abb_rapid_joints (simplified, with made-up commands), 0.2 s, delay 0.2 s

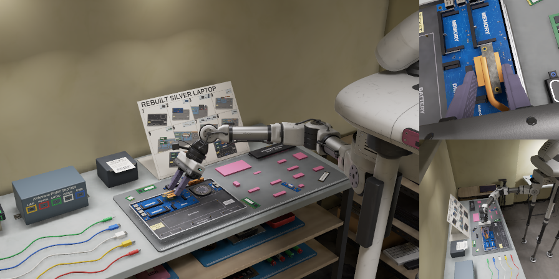R joints 29 81 -89 83 -76 58 -40, 818 264 52, 4 62 -79, 100 -6 0, 33. Torso joints 659. Base. Camera -441 1024 962, 73 -52 -44, -59 -81 0
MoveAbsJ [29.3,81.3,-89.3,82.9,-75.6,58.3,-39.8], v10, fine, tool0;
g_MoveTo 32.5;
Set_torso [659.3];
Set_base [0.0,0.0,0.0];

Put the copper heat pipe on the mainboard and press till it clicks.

MoveAbsJ [29.1,80.3,-90.0,82.6,-76.2,57.5,-40.3], v30, fine, tool0;
g_MoveTo 0.0;
